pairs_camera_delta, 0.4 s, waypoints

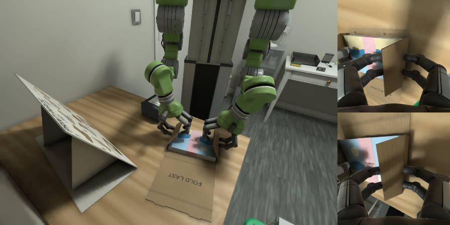R 39 83 653, 30 84 45, -91 10 41, 36, tips 18 -27 130, 18 25 130, -18 25 130, -18 -27 130. L 176 112 620, -37 70 61, 88 48 -2, 38, tips 18 26 130, 18 -27 131, -18 -27 131, -18 26 130. Base. Camera 468, 3 -82 -56

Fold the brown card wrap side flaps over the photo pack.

R: position x=-27 y=-4 z=-1 rotation rx=+1.7 ry=-2.7 rz=+4.0 grip=-2 thumb thumb_x=+0 thumb_y=+0 thumb_z=+0 index index_x=+0 index_y=-1 index_z=+1 middle middle_x=+0 middle_y=-2 middle_z=+0 ring ring_x=+0 ring_y=+0 ring_z=+0 | L: position x=+29 y=-3 z=+3 rotation rx=-6.5 ry=+1.1 rz=-3.7 grip=-2 thumb thumb_x=+0 thumb_y=-1 thumb_z=+0 index index_x=+0 index_y=+0 index_z=+0 middle middle_x=+0 middle_y=+0 middle_z=+0 ring ring_x=+0 ring_y=+0 ring_z=+1 | base forward=+0 left=+0 turn_left=+0.0
